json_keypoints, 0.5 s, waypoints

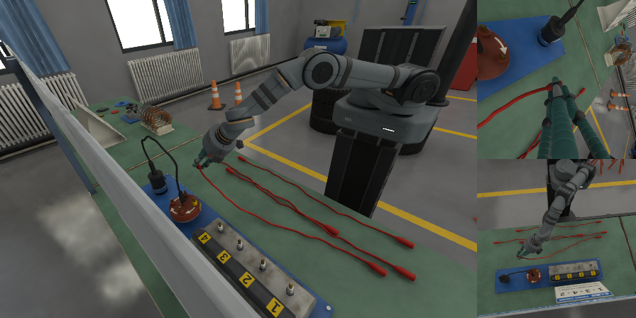R 594 -379 137, 17 -64 -75, 28 -69 66, 20. Base. Camera 938 231 619, -55 -61 -57, -71 70 -7
{"arm": {"points": [573.0, -302.2, 226.2, 588.1, -365.7, 123.6, 599.2, -393.2, 149.9]}, "base": [0.0, 0.0, 0.000]}

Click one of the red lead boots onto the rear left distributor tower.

{"arm": {"points": [596.1, -262.6, 257.5, 622.5, -327.2, 159.4, 617.0, -343.0, 170.3]}, "base": [0.0, -0.1, 0.000]}
